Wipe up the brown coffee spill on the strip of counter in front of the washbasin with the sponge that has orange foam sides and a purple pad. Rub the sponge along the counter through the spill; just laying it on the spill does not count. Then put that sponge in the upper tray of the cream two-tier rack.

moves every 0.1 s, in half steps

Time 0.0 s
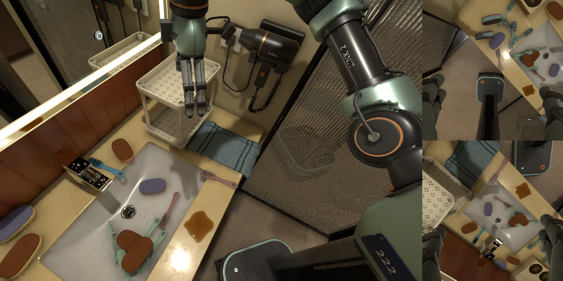C554 R496572337500600500530500405126t500425646i512574647m488574647e564533374 L471563204500600500470500595126t500575645i512426647m488426647e546531196

R504498498t500501500i500499500m500499500 L506500499
R498512498t500509500i500491500m500491500
R488534497500500502500t500512500i500488500m500488500
R478560496502500504500t500511500i500489500m500489500 L506498497
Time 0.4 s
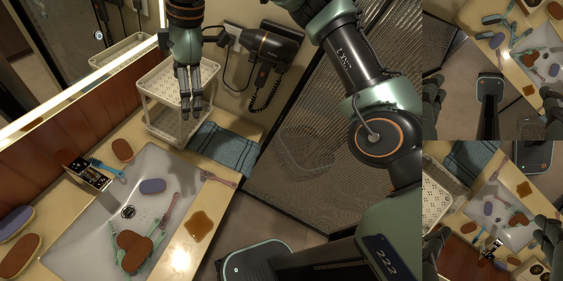C554 R493577337499600500530500405112t500435646i512564647m488564647e562535375 L471564204500600500470500595126t500575645i512426647m488426647e546532196

R470582495502498504500t500508499i500490499m500490499
R466592494499498506500t500507500i500489500m500489500
R466594494499500506500t500506500i500490500m500490500e472598503
R470592495499500506500t500506500i500495500m500495500e478592498
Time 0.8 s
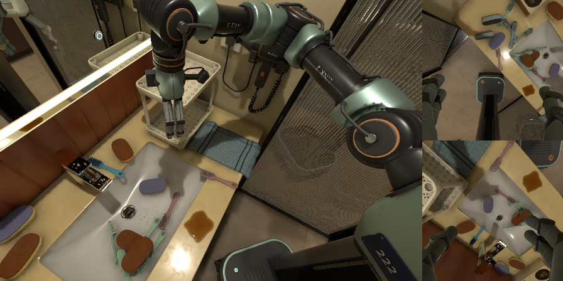C554 R485598336496600499531501405092t500443646i512552647m488552647e555554376 L471563205500600500470500595126t500575645i512426647m488426647e546531196

R474588495499500506500t500507500i500497500m500497500e479604492
R477590493499500506500t500505501i500493500m500493500e480620478
R475594493t500499500i500499500m500499500
R474600495501500506500t500499500i500499500m500499500
